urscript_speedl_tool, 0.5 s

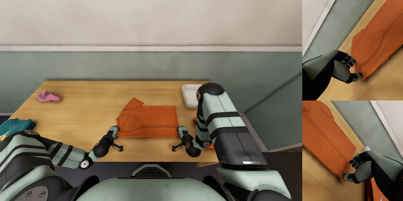R 190 680 244, 0 98 21, 0 -21 98, 32, tips 13 17 105, 18 62 105, 3 62 105, -11 62 102. L -226 678 241, 0 98 20, 0 20 -98, 32, tips 13 -17 104, 18 -62 105, 3 -62 105, -11 -62 102. Base. Head 0 52. Camera 736, 0 79 61, 100 0 0

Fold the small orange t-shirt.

speedl(in_tool([0.007, 0.040, -0.043, 0.10, 0.02, -0.02]), a=5) # right
rq_move(153) # right
set_thumb([0.000, 0.000, 0.000]) # right
set_index([0.000, 0.000, 0.000]) # right
set_middle([0.000, 0.000, 0.000]) # right
set_ring([0.000, 0.000, 0.000]) # right
speedl(in_tool([0.015, -0.048, -0.043, -0.08, 0.00, 0.00]), a=5) # left
rq_move(151) # left
set_thumb([0.000, 0.000, 0.000]) # left
set_index([0.000, 0.000, 0.000]) # left
set_middle([0.000, 0.000, 0.000]) # left
set_ring([0.000, 0.000, 0.000]) # left
set_base([0.000, 0.000, 0.000])
set_head([0.00, 0.00])
